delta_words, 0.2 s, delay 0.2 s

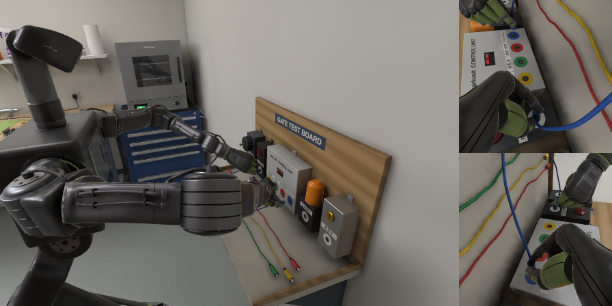R 141 515 692, 73 64 24, -32 1 95, 1, tips 15 36 124, 16 59 126, 7 45 62, -10 43 56, -22 41 51. L 85 520 918, 67 61 42, -53 0 85, 0, tips -2 -38 122, 18 -50 124, 6 -45 62, -10 -43 55, -22 -42 51. Base. Camera 585, -2 42 91, 100 4 0

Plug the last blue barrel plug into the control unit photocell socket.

R right 1 down 1 tipaway 0 close 1t502515495i502486495m500500500r500500500l500500500 L right 4 up 1 away 2 tipaway 0t518475492i503518491m500500501r500500500l501501500 B500500500
